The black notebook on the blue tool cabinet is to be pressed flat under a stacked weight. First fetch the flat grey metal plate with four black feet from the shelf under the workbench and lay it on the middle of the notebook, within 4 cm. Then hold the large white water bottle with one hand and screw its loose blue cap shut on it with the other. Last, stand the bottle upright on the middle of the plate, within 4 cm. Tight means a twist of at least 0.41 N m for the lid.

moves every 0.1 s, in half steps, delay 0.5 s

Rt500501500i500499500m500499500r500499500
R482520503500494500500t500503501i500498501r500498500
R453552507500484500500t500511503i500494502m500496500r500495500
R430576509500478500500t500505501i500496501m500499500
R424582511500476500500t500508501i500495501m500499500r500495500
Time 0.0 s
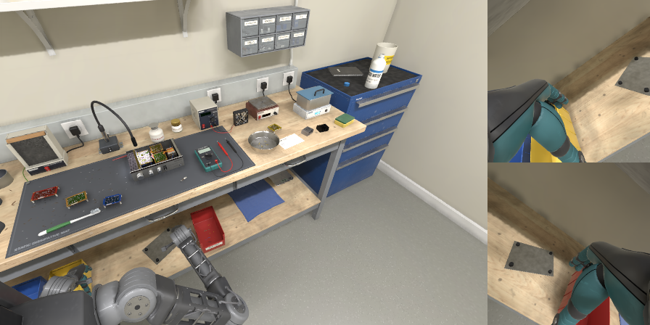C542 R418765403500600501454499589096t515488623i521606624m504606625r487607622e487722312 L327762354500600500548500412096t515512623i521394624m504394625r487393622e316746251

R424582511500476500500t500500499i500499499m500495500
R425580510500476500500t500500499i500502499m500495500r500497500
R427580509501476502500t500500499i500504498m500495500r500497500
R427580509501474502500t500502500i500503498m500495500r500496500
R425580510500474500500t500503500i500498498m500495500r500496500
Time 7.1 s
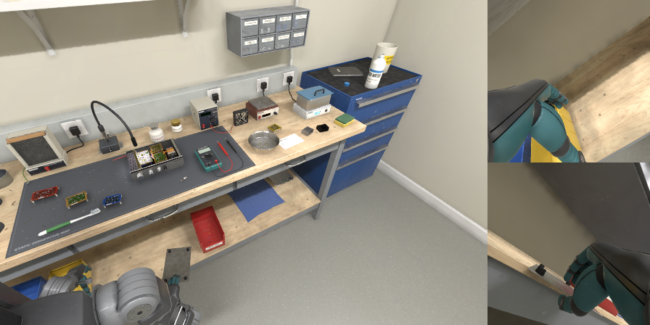C542 R402832381492559580494419559028t515528623i521569625m504573625r488573622e445745311 L327762354500600500548500412096t515512623i521394624m504394625r487393622e316746250

hold
Rt500506500i500493500m500494500r500495500
Rt500501500i500493500m500494500r500495500
Ri500493500m500494500r500495500
Ri500493499m500494499r500495500
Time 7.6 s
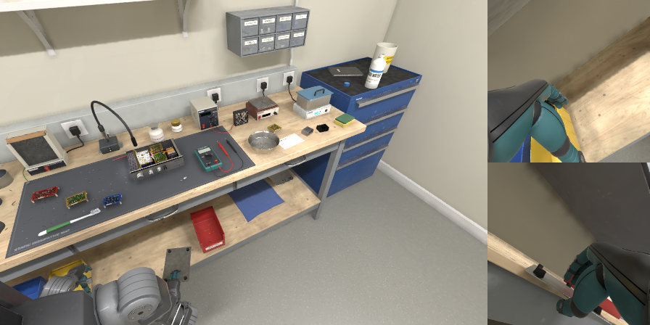C542 R402832387493559581495419559035t515522625i521572626m504572626r488573622e443745314 L327762354500600500548500412096t515512623i521394624m504394625r487393622e316746250

Ri500492499m500494499r500495500
Ri500494500m500494500r500495500
Ri500495500r500495500
Ri500496500m500495500r500495500
Rt501507499i500497499m500499499r500491500
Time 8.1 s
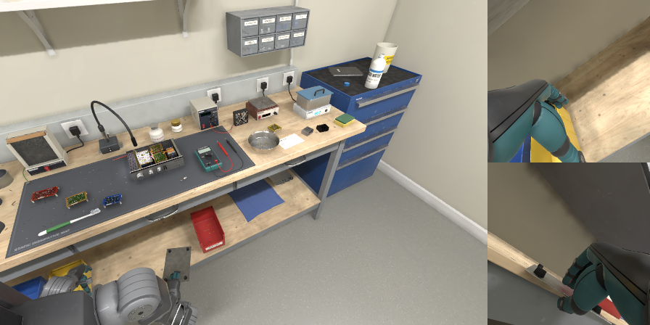C542 R402832387493559581495419559021t515526625i521561626m504562626r488565622e443745314 L327762354500600500548500412096t515512623i521394624m504394625r487393622e316746250

Rt502523493i499489495m501496497r500491500
Rt504537485i499481490m501492495
Rt505541480i498476486m501489494
R500502500498500501500t504536483i499475486m500488493r501491495
Rt504533485m500487493r502490495
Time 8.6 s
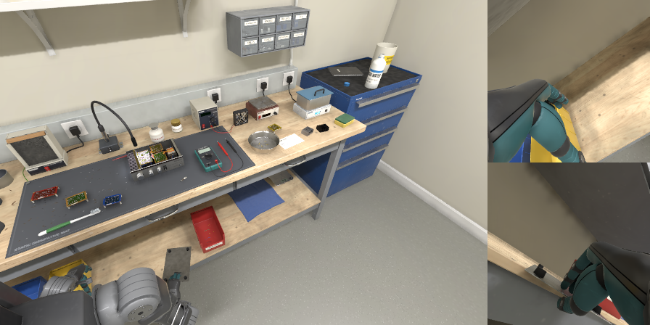C542 R402832387492559581495419559013t515525625i521552626m504554626r488557622e443745314 L327762354500600500548500412096t515512623i521394624m504394625r487393622e316746250

Rt504532485
hold
hold
R503484500 L479516468e452496468
R503456500e587482483 L457530435e430490428
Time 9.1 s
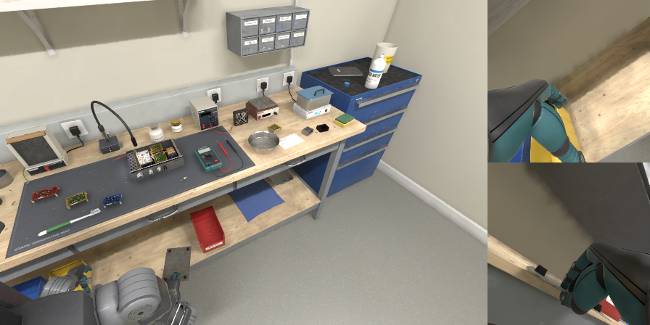C542 R402831387492557582495418556002t515535622i521551625m504554624r487551623e442745314 L327762354500600500548500412096t515512623i521394624m504394625r487393622e316746250

R502436493488500501500e606472479 L445538414e435482401
R501426484486500501500t502530486e601466476 L450538415e453474398
R506418481486500501500 L451538419
R505414484488500501500 L449538421
R499412486491500502500t503533484i498476487m503489495 L448538422
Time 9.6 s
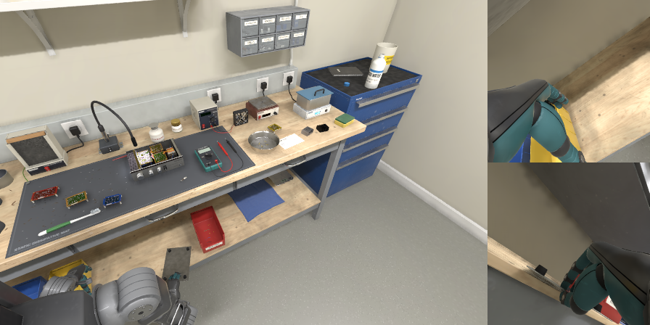C542 R401831387492555583494417555002t516535622i521551625m501553624r488550622e443745314 L327762354500600500548500412096t515512623i521394624m504394625r487393622e313746248

R498412487493500500500 L446538420
R498412484493500500500t502533484m502491496 L446538420
R501414482496498501500i497476486e554460493 L446538420
R505428469494486499500 L449538421
R505444456496472498500 L448538422
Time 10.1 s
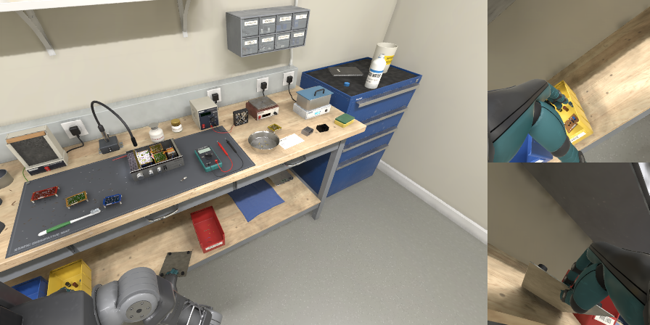C542 R403811384493563578494422562000t516537622i520548624m502548622r488547621e467737307 L312773332500600500548500412096t515512623i521394624m504394625r487393622e299739223

R508450450496464498500 L450538422
R508454447496464498500 L454536427
R507458448496464498500 L470522452
R507464448495464496500
R506474451495464496500
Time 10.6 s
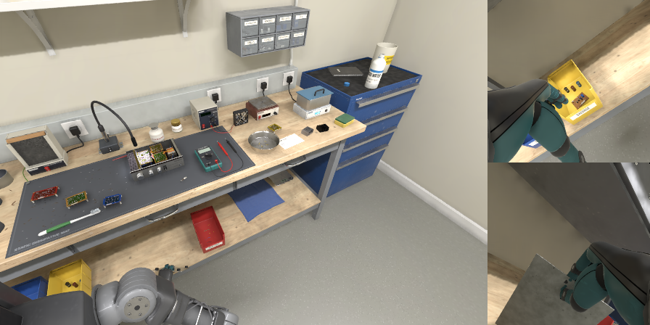C542 R402792380492567573493426567000t516538622i521548625m507547623r489546620e482726304 L299782313500600500547500412096t515512623i521394624m504394625r487393622e288721201

R507486452495464496500
R506498451496464498500 L501500502499502498500
R504504448496464498500
R504514448495464496500
R505520449495464496500
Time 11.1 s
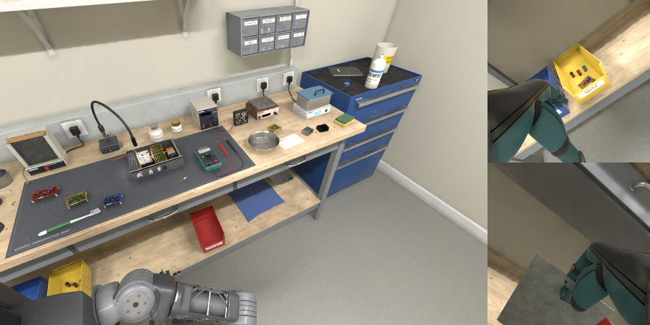C542 R403779364470572562467431565000t516538622i521548625m507547623r489546620e498707313 L288789296500600500547500412096t515512623i521394624m504394625r487393622e283707191

R506522451495464496500
R506520454495466496500t501532484i496474485
R503512470496478498500
hold
hold
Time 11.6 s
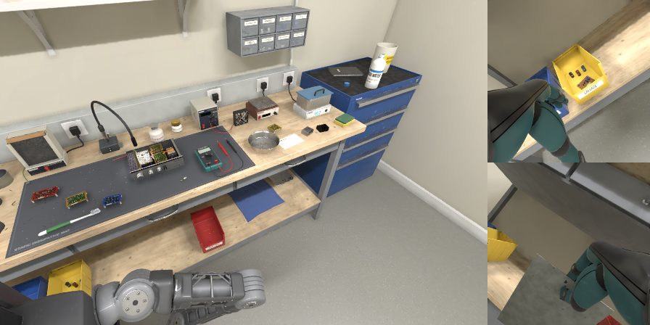C542 R403779350455576546446435554000t517538622i521548625m507547623r489546620e503695324 L288789297500600500546500411096t515512623i521394624m504394625r487393622e282707192

R500498500
R500498500501500502500
B500497500
B500492500
B500485501
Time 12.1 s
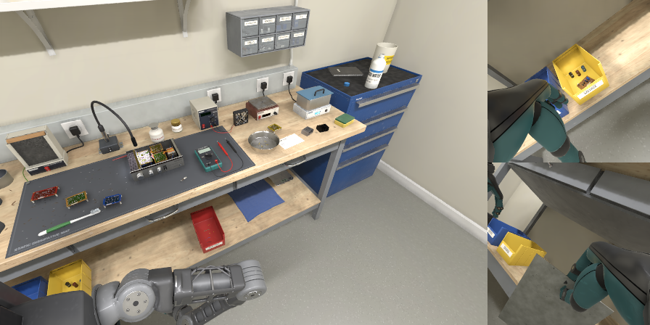C542 R404784341448579532433439542000t516537623i521548625m507547623r489546620e503692328 L289789297500600500546500411096t515512623i521394624m504394625r487393622e282707192

B500479501
Rt501532484m498491494 B500472501
B500467501
B500461502
B500456502
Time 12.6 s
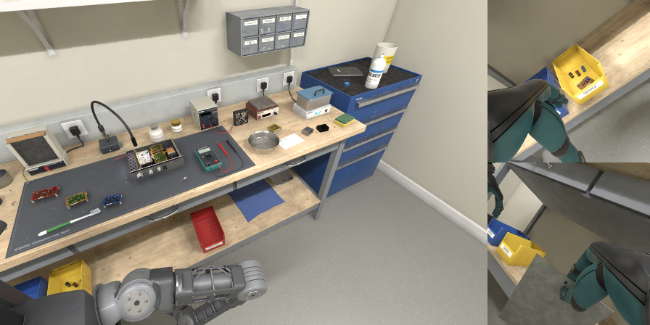C542 R405784341448579532433438542000t516537623i521548625m507547623r489546620e504693329 L289789297500600500546500411096t515512623i521394624m504394625r487393622e284707192

Rm501492496 B500451502
B499446502
B499442503
B500438503
Rt500531485m502493495 B500434503
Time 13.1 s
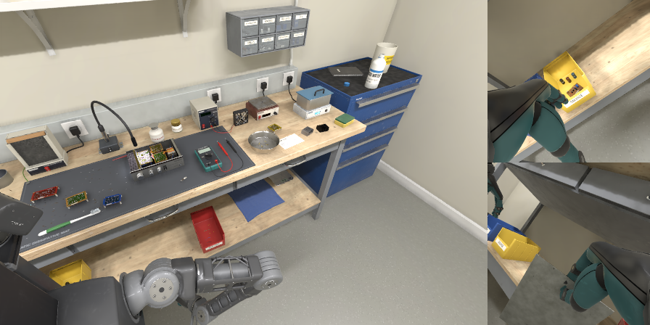C542 R419784349447579532433438542000t516537623i521548625m504547623r489546620e517693336 L304789305500600500547500412096t515512623i521394624m504394625r487393622e297707199

B499431503
B498429503
Rm499491494 B498427503
B499425504
B499423504
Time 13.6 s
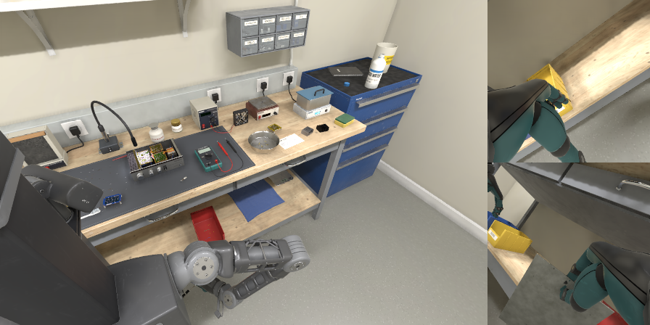C542 R445784363447579532433438541000t516537623i521548625m503547623r489546620e541693351 L331789318500600500548500412096t515512623i521394624m504394625r487393622e323707211

B498423503
Rm501492495 B498423503
B498424503
B497424504
B497426503
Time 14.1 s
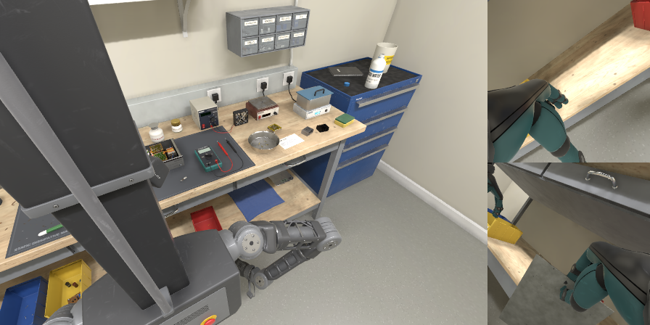C542 R475784379447579531432439540000t516537623i521548625m504547623r489546620e574693370 L361789332501600500549500413096t515512623i521394624m504394625r487393622e357707228

Rm498491494 B497428503
B497430503
L497500500 B498433503
Rm501492495 B498436503
B497440503
